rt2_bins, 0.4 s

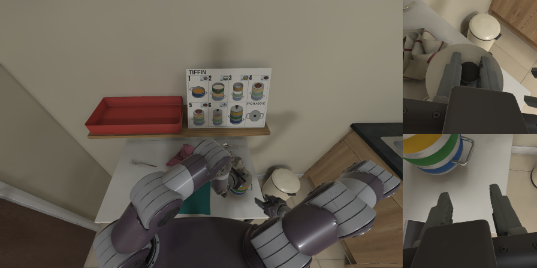R 290 -319 137, 61 20 -76, 30 -95 -1, 51. L 396 -228 208, 50 -67 -56, -80 -59 -1, 24. Base. Head 0 48. Camera 22 -4 947, 67 0 -74, 0 -100 0

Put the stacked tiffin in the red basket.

0 128 128 128 128 128 128 116 134 153 176 127 128 143 254 128 128 128 128 128
